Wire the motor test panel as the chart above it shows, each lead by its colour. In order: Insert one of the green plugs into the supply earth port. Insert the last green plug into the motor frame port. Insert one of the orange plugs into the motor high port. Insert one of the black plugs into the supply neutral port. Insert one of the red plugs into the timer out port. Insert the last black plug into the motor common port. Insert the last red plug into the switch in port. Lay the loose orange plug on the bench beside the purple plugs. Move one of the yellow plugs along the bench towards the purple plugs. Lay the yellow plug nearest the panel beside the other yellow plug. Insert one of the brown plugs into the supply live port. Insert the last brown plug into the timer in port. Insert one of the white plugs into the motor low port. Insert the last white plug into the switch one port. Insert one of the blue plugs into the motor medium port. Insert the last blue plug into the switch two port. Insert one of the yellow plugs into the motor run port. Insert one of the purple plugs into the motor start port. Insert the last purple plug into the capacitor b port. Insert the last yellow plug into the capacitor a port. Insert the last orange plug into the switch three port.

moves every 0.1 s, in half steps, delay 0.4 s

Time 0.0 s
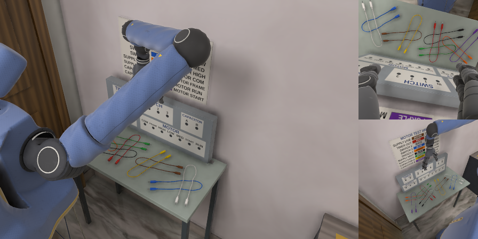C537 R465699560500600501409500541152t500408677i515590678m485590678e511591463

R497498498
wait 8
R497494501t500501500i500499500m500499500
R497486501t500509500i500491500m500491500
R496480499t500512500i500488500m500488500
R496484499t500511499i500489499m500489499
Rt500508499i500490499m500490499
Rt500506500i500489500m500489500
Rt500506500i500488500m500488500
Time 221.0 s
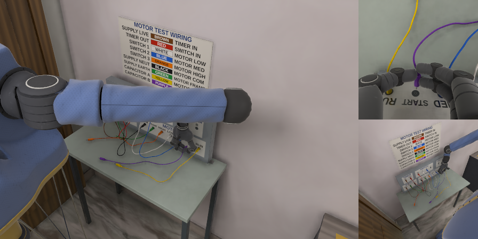C537 R516772539507599513415500552000t500487660i515505659m485512662e545630443

R503500509501500498500
R503502509
R503504509
R503500509
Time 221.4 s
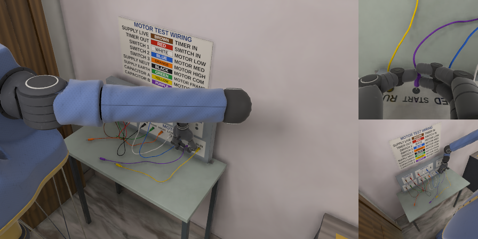C537 R518772541509599514415500553000t500487660i515505659m485512662e545630443

R503496509
R505496513
R509496516
R509496516
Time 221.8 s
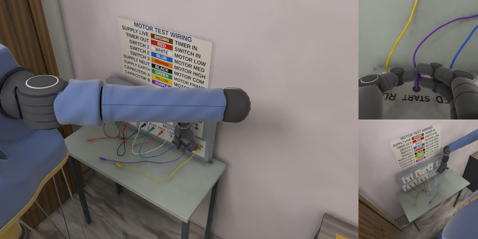C537 R519773543510598514415501553000t500487660i515505659m485512662e545631445

R509494518
R507496515
hold
hold
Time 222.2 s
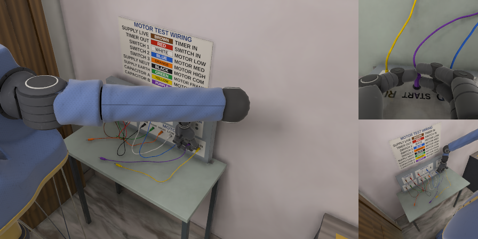C537 R520773545510598514415501552000t500487660i515504659m485512662e545631446

R503496507t500519486i500489492m500482489
R501496503t500509493i500499496m500491494
R498496499t500497499i500510500m500502498
R497496498t500493500i500513501m500507499
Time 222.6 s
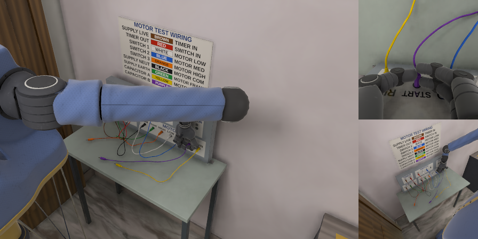C537 R520773545510598514415501552000t500487660i515504659m485512662e545631447

Rt500492500i500513501m500507499
R497492498t500494500i500507501
R495478494t500498499m500502500e502490494
R491464489500498500500t500498500i500502500m500503500e504482483
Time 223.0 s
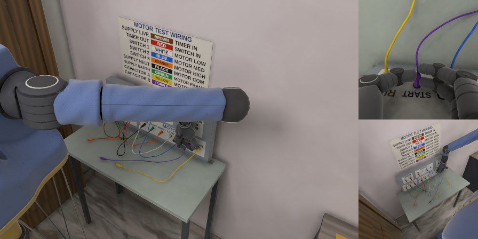C537 R520773545510598515415501553008t500484659i515513659m485514660e545631446

R475460473500492500500e505486467
R457464453500484500500e507484454
R438478431500474500500
R424488416500466500500
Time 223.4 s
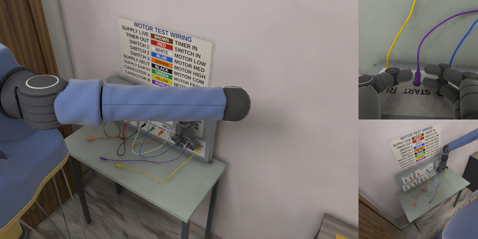C537 R520769544510598515415500552019t500478658i515520660m485520660e545629444

R420494411500462500500
R416496411500462500500e501502435
R407498420499458502500e500498454
R399498436499454502500
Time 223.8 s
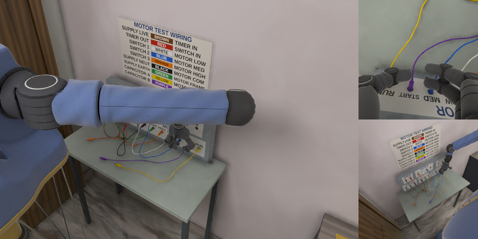C537 R507764530507598517406501535022t500477659i515521660m485522660e546627432

R393502466497450501500
R384508496497446501500
R384510525496444499500e495518610
R387510541496446499500e489514633
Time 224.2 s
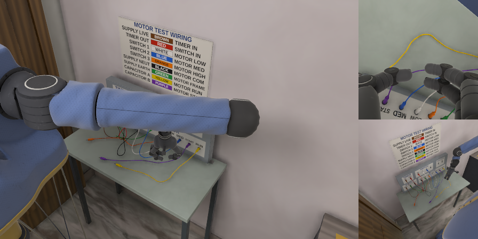C537 R491764514502598518400501508022t500477659i515521660m485522660e547627423

R388510550496448499500e480518639
R390510548496448499500e470520639
R391510546497448501500e460518637
R394510546498450499500e454520631
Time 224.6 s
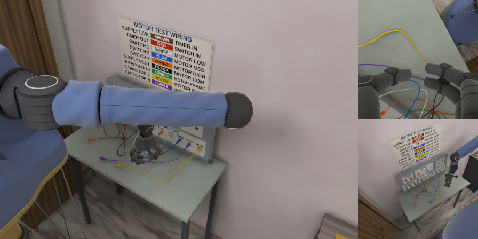C537 R462767516495599515407501462022t500477659i515521660m485522660e545632447

R394510546498450499500e446520628
R396510545498450499500e438518622
R399516545498452499500e429520618
R403524543499454497500
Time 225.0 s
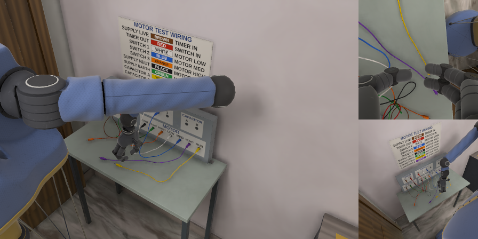C537 R438770526491599509430501429022t500477659i515521660m485522660e535636480

R425540531499464497500
R453556519500478500500
R476556507502490501500
R493544500
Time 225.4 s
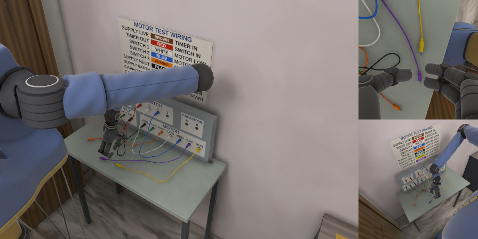C537 R416774536491599504461500408022t500477659i515521660m485522660e517641508

R499524497e498514496
R500508500e502500497
R497498501500500500500e502498497
Re503500495
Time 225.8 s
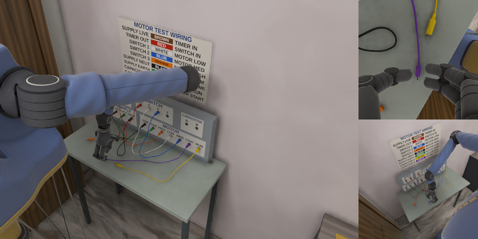C537 R409786539491600503471500404022t500477659i515521660m485522660e511650514

hold
R498498499
hold
R497508498500502500500
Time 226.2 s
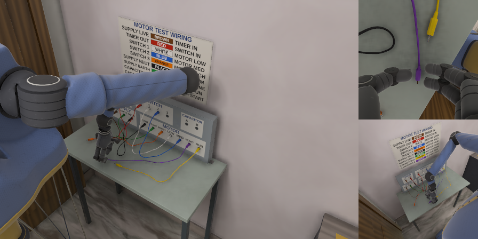C537 R409787539491600503471500404022t500477659i515521660m485522660e510650514

R494522498500504500500
R494528498
R497526498
R498514499501502498500
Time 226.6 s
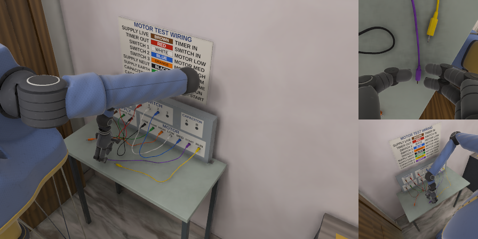C537 R409788539490599503470500404022t500477659i515521660m485522660e510651514

hold
R498500499500500500500
Rt500504500i500499501m500498500
Rt500506500i500496501m500495500
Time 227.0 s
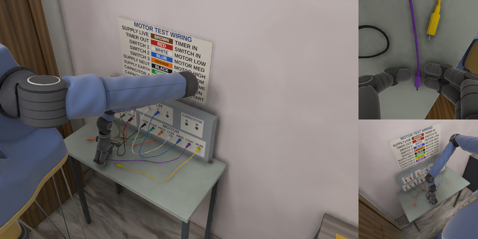C537 R409793539491600503469500405022t500477659i515521659m485522660e509655514

hold
Rt500504500i500496501m500495500
Rt500503500i500496501m500495500
Rt500503500i500496501m500495500
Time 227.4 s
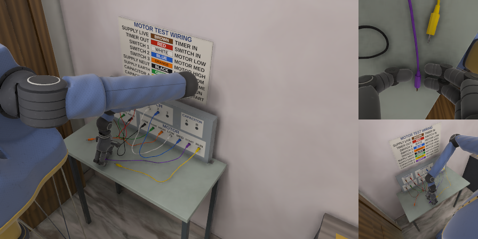C537 R409793539491600503469500405017t500480659i515520659m485520660e509655514

Rt500503500i500496501m500495500
Rt500498500i500496501m500501500
Ri500496501
Ri500496501
